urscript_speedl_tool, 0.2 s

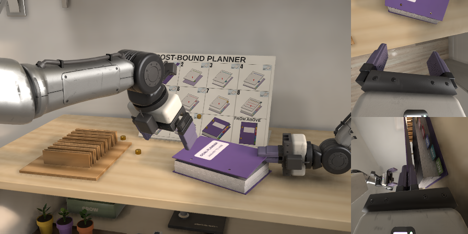R 217 366 865, -97 5 22, 7 99 10, 2. L -17 258 716, 30 85 44, 82 0 -57, 94. Base. Camera 1184, 0 29 96, 100 1 0

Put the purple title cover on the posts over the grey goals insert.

speedl(in_tool([0.005, 0.008, -0.001, 0.00, 0.00, 0.00]), a=5) # right
rq_move(255) # right
speedl(in_tool([0.000, 0.000, 0.000, 0.00, 0.00, 0.00]), a=5) # left
rq_move(0) # left
set_base([0.000, 0.000, 0.00])
